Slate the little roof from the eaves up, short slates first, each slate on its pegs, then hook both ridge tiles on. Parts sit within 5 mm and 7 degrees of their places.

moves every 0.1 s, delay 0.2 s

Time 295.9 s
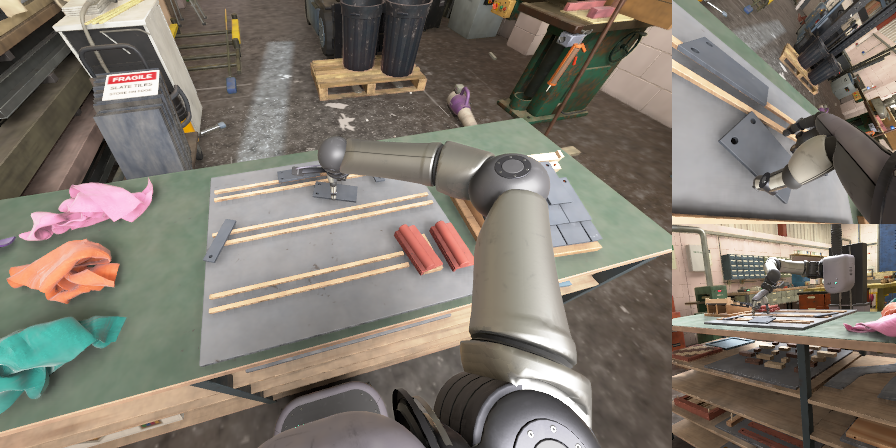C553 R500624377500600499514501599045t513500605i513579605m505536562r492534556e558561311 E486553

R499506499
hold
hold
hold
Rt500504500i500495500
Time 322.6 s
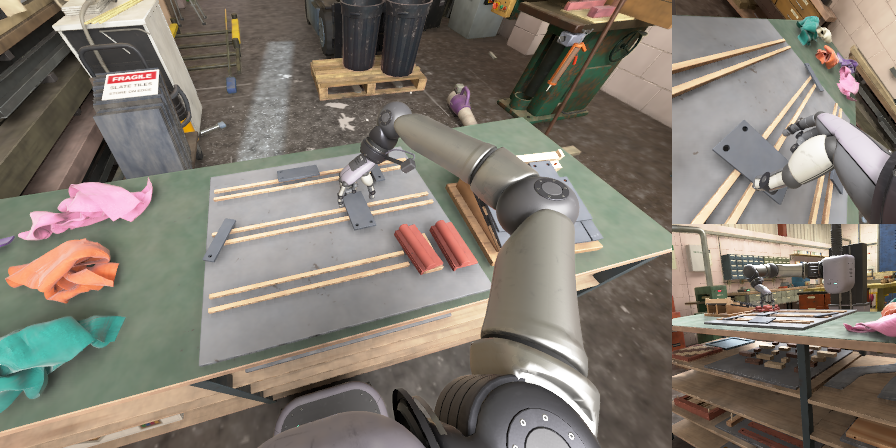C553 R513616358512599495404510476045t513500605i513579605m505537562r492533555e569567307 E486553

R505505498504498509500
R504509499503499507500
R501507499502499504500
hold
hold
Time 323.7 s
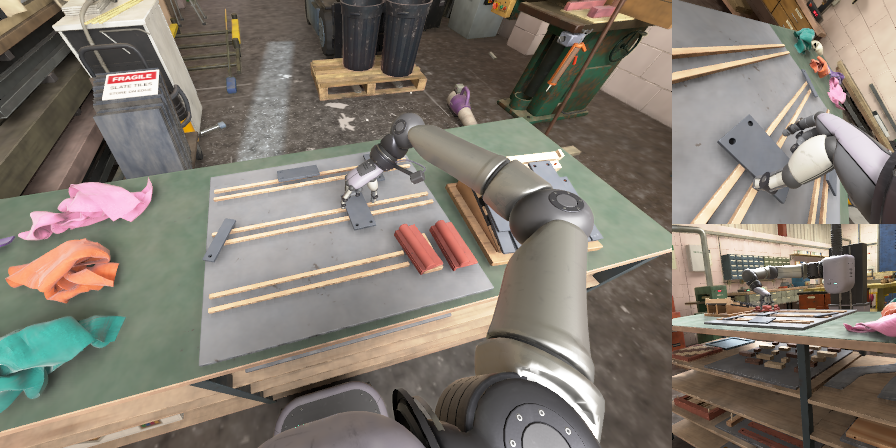C553 R514620358499600500404499473045t513500605i513579605m505537562r492533555e574570305 E486553

R499511499
R499509499
R499506499
hold
hold
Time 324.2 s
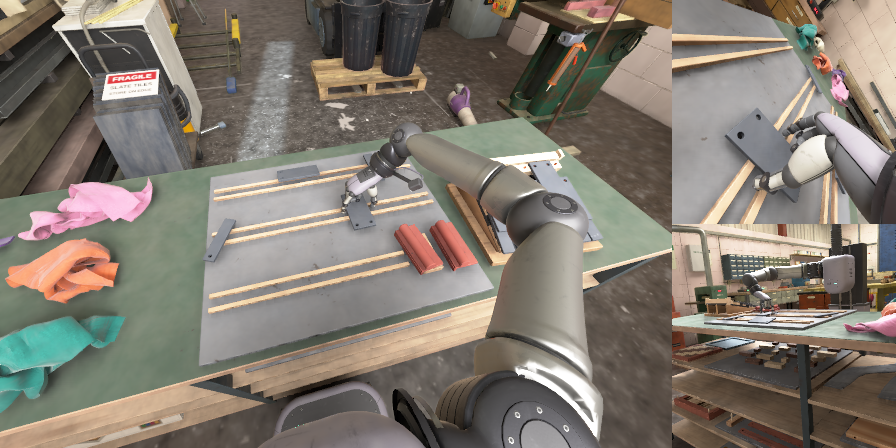C553 R515625359499600500403499474045t513500605i513579605m505537562r492533555e574572305 E486553

hold
hold
Rt500503500i500495500
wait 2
Rt500503500i500496500
Ri500495500
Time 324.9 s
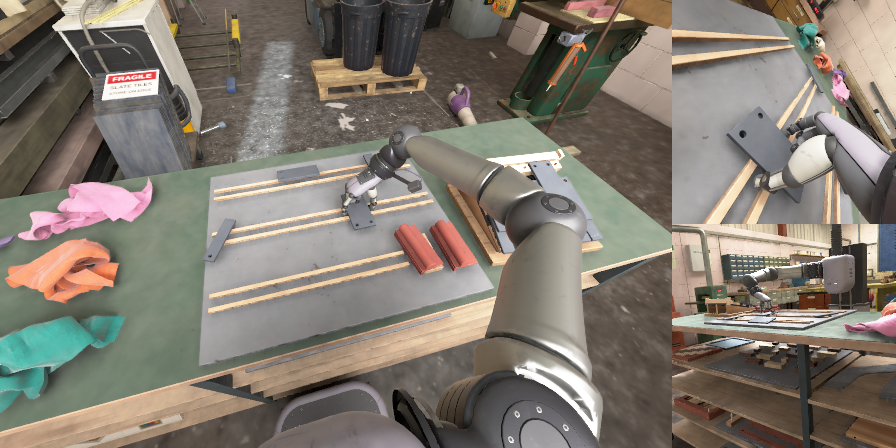C553 R515626359499600500403499474042t513502605i513575605m505537562r492533555e574572305 E486553

Rt500503500i499500500
R500500499t500499500i500501500
Rt500505500i500493500r500500499
Rt500513500i501484499m500500497r500500498
Rt501520498i502478497
Rr500500497
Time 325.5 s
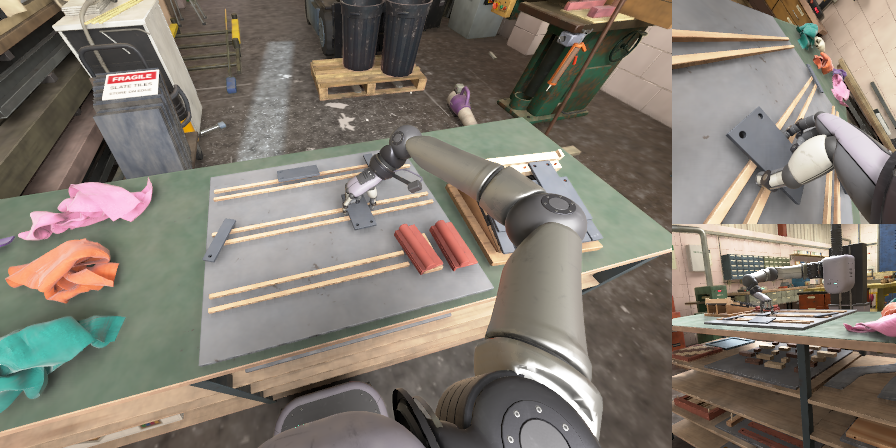C553 R515626359499600500403499474037t513505605i513572605m505537562r492534555e574572305 E486553

Rt501521498i502480497m500500497
Rr500500498
Rm500500497r500500498
R499497499m500500497r500500498
R500495500
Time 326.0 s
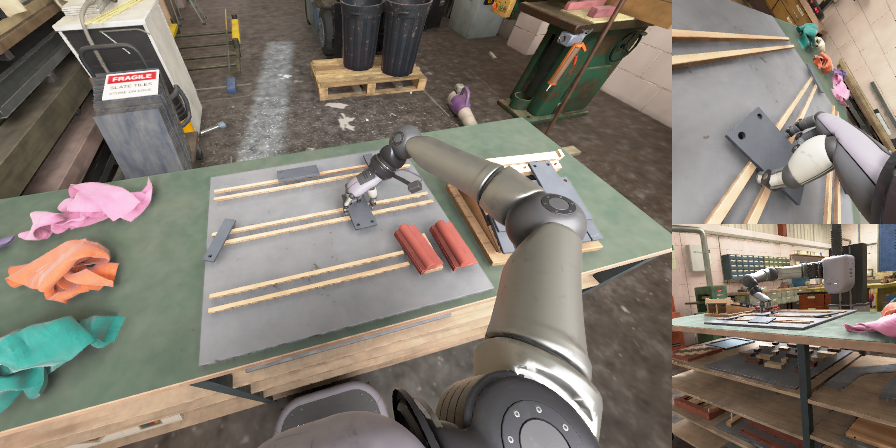C553 R515626359499600500403499474036t513505605i513570605m505537557r492534552e574572305 E486553

R502490501500502500500m500500498r500500498
R506484502500505500500
R511480503500511500500m500501498r500501498
R516480504500518500500
R521479505500525500500
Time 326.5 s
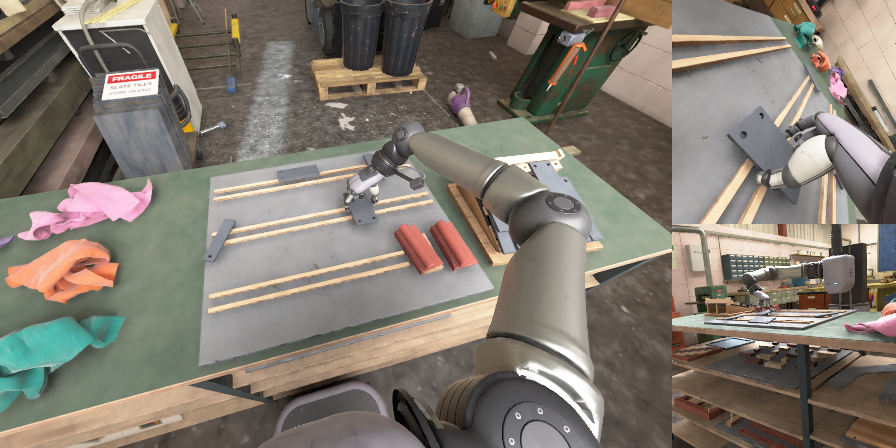C553 R516623359499600500403499477036t513505605i513570605m505537554r492534549e575571304 E486553

R524479505500530500500
R527479505500534500500t502521498i501480497r500501499e528494476
R530479505500537500500e528497474
R535478505500538500500
R538477505500539500500
